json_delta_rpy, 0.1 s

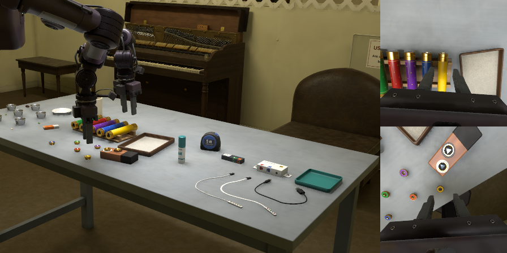R 316 86 80, 0 -1 -100, 14 -99 1, 42. L 498 320 107, 9 6 -99, 57 -82 0, 40. Camera 204 -1439 578, 28 91 -29, 96 -29 3

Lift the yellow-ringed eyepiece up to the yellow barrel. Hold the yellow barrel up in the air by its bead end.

{"right": {"position": {"x": -0.6, "y": 2.2, "z": -0.3}}, "left": {"position": {"x": 1.6, "y": 2.3, "z": 0.1}, "rotation": {"roll": -0.1, "pitch": -0.1, "yaw": 0.5}}}
